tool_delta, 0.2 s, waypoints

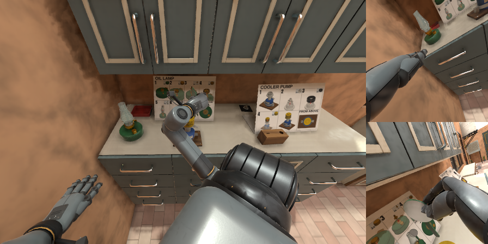R 67 320 549, -3 38 92, 95 -29 15, 0, tips 17 40 123, 24 53 125, 6 52 124, -14 43 57. L -307 488 116, -5 99 12, 30 13 -95, 29, tips 58 -103 74, 34 -145 95, 6 -153 102, -22 -144 97. Base. Head -52 41. Camera 590, 0 66 75, 100 0 0

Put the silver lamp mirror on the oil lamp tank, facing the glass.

R529458533526509494500t507534481i498478489m500485490r500500500 L500500500500500500499t500500500i500501501m500501500r500499499 B500500500 E501500
